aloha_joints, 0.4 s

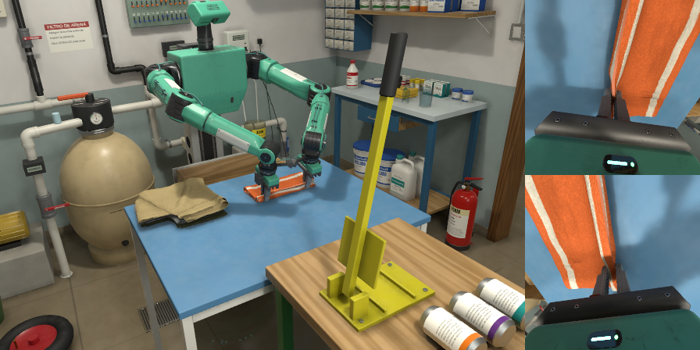R joints 86 7 -118 55 -66 75 -47, 671 -53 839, -24 0 -97, 97 -1 -24, 13. L joints 74 20 -90 61 88 -88 -49, 672 140 840, -24 1 -97, -97 1 24, 7. Torso joints 674. Base. Camera 1970 -732 1586, -81 42 -41, 48 88 -5
[1.289, 0.346, -1.575, 1.069, 1.533, -1.540, -0.853, 0.06, 1.501, 0.122, -2.051, 0.957, -1.156, 1.309, -0.825, 0.12, 0.674, 0.000, 0.000, 0.000]

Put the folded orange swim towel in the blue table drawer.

[1.328, 0.377, -1.593, 1.136, 1.561, -1.546, -0.816, 0.04, 1.543, 0.148, -2.046, 1.026, -1.154, 1.315, -0.789, 0.07, 0.672, 0.000, 0.000, 0.000]
